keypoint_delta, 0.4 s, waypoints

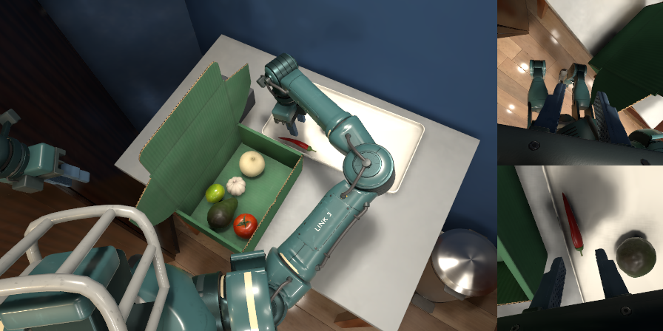R 46 838 508, 18 98 -9, 47 0 88, 37. L -413 612 275, 27 95 13, 96 -28 4, 36. Base. Camera 946, -9 90 42, 99 10 0

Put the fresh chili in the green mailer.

R500502500503500506497500494 B500500500
